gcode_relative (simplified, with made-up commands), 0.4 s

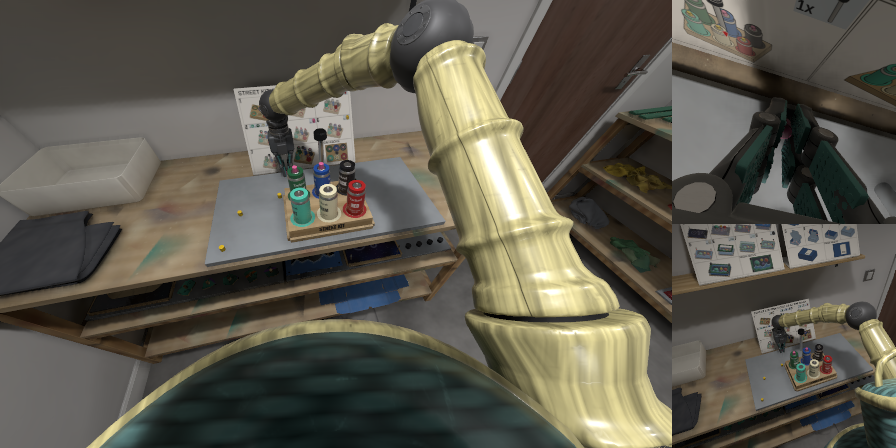R 849 158 861, 1 0 -100, 18 -98 0, 9. Camera 128 -3 1378, 65 -2 -76, -4 -100 0

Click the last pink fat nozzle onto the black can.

G91 G1 X-10.1 Y-7.8 Z36.6 A0.0 B0.0 C0.0 S0.0
